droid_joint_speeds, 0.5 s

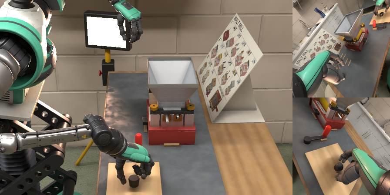R joints -46 68 39 128 74 -48 -9, 385 -338 54, -1 -1 -100, 87 49 -2, 44, tips 15 18 124, 24 77 125, 7 77 125, -10 40 66, -21 39 60. L joints 66 101 -46 140 99 -56 8, 377 244 236, -1 -1 -100, -82 57 0, 20, tips 15 -29 124, 23 -65 125, 6 -64 125, -10 -41 66, -21 -39 59. Torso joints 214. Base. Camera 386 -1327 858, 3 87 -49, 100 -3 0

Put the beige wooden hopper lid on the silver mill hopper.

[0.00, 0.01, -0.04, -0.02, -0.02, 0.04, 0.00, 0.57, 0.000, 0.005, 0.000, 0.000, -0.005, 0.000, 0.000, -0.005, 0.000, 0.000, 0.000, 0.000, 0.000, 0.000, 0.000, 0.00, 0.00, 0.00, 0.00, 0.00, 0.00, 0.00, 0.79, 0.000, 0.000, 0.000, 0.000, 0.000, 0.000, 0.000, 0.000, 0.000, 0.000, 0.000, 0.000, 0.000, 0.000, 0.000, 0.000, 0.000, 0.000, 0.000]
